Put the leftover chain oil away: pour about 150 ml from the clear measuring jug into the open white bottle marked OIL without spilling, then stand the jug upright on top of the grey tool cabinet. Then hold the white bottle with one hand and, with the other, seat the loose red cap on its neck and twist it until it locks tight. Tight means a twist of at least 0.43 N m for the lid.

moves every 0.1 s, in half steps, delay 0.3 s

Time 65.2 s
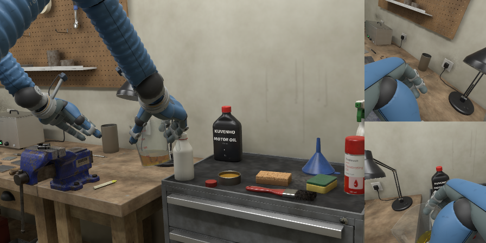C510 R474570590464580547573493568105t526507698i537638700m507638700r478633694e438447461 L411576637569567528538500408099t526488698i537362700m507362700r478361694e324449541

R578466516482506460500 L558492428501542486500
R580474524482506460500 L559492426501542486500
R578482529482506460500 L560490427499540487500
R573490532486504462500 L556488432500534488500
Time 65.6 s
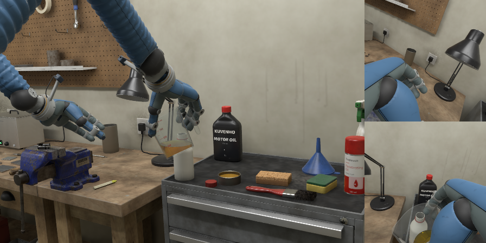C510 R489564591485592536573485567106t527507698i537638700m507638700r478633694e439446460 L421575626576563514518500402099t526488698i537362700m507362700r478361694e312453550

R563494535488504466500e500566557 L549490440500528491500
R550498532490502469500t501535498e497566557 L535492453501518493500
R539500529492502473500e499564551 L526494465499512494500
R529502523494502478500e496560546 L515494478
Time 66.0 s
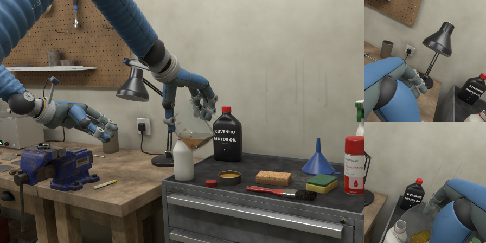C510 R504562596507597525571477567106t528507698i536638700m507638700r478633694e441452465 L431574613581558497497500400099t526488698i537362700m507362700r478361694e303460557

R521502518497502483500e497554540
R513500511498500488500e500546532
R508498507
hold
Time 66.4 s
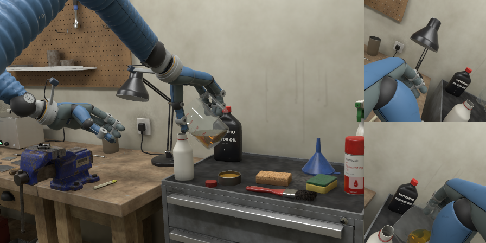C510 R512562601521596519568472567105t528507698i536638700m507638700r478633694e440459471 L436573608582556492490500400099t526488698i537362700m507362700r478361694e302462559

R501496497501500497500t500535498
R500496496
hold
hold
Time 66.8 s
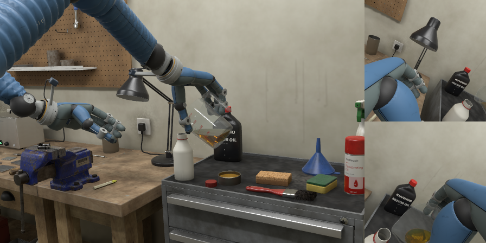C510 R514563602524595518567470568105t528507698i536638700m507638700r478633694e439461472 L435573608583556491490500401099t526488698i537362700m507362700r478361694e301462559

hold
hold
R500496496 L503496496
hold
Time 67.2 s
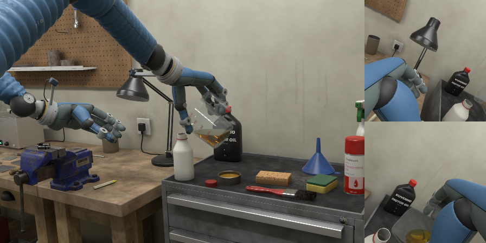C510 R514563602525595518567470568105t527507698i536638700m507638700r478633694e438461473 L436573608583556491490500401099t526488698i537362700m507362700r478361694e301462559

R500496496499500498500
Rt499535498
L500496496
hold
